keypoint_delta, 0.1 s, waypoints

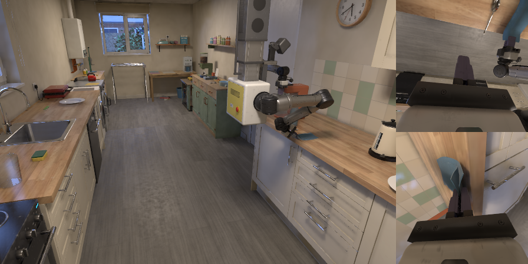R 728 694 1735, 79 57 21, -55 82 -16, 3. L 665 433 1989, 0 100 0, 27 0 -96, 0. Base. Camera 723, 0 36 93, 100 0 0

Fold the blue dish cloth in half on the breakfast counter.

R565422519433578479412567473 L500499499502500496500500505 B501500500
